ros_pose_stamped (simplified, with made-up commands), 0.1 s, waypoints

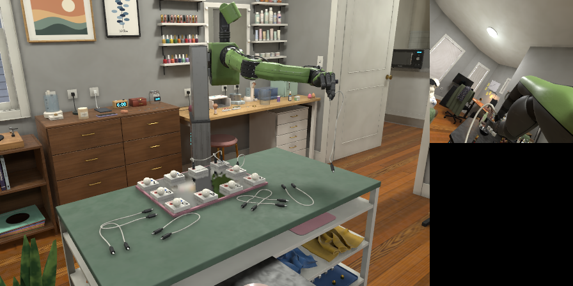R 342 -816 1199, -11 -75 -65, -14 -64 76, 0, tips 15 37 124, 16 59 125, 7 44 65, -10 42 58. Base. Camera -254 -2058 1415, 11 95 -29, 99 -12 -2
pose: {position: {x: 0.3418, y: -0.8158, z: 1.1988}, orientation: {x: 0.905, y: -0.089, z: -0.022, w: 0.416}}
gripper: {position: 0.0000}
thumb: {thumb_x: 0.0152, thumb_y: 0.0366, thumb_z: 0.1243}
index: {index_x: 0.0161, index_y: 0.0594, index_z: 0.1251}
middle: {middle_x: 0.0068, middle_y: 0.0438, middle_z: 0.0653}
ring: {ring_x: -0.0100, ring_y: 0.0417, ring_z: 0.0584}
base: {forward: 0.0000, left: 0.0000, turn_left: 0.000}

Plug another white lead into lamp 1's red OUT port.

pose: {position: {x: 0.3462, y: -0.8214, z: 1.2338}, orientation: {x: 0.885, y: -0.156, z: 0.074, w: 0.432}}
thumb: {thumb_x: 0.0159, thumb_y: 0.0413, thumb_z: 0.1231}
index: {index_x: 0.0166, index_y: 0.0549, index_z: 0.1239}
middle: {middle_x: 0.0068, middle_y: 0.0439, middle_z: 0.0655}
ring: {ring_x: -0.0100, ring_y: 0.0417, ring_z: 0.0585}
base: {forward: -0.0001, left: 0.0000, turn_left: 0.000}
